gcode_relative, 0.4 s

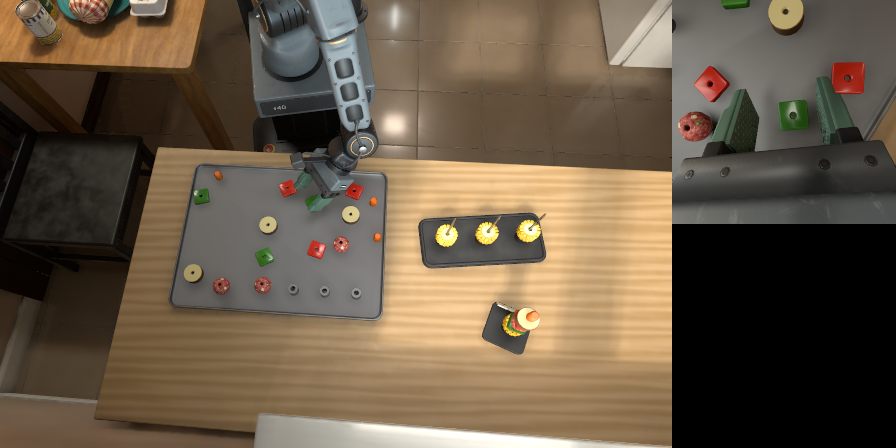R 446 6 913, 30 -64 -71, -91 -42 -1, 55. Camera 882 50 1865, -35 1 -94, 12 99 -4

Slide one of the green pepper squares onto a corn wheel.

G91 G1 X-3.0 Y2.7 Z-20.9
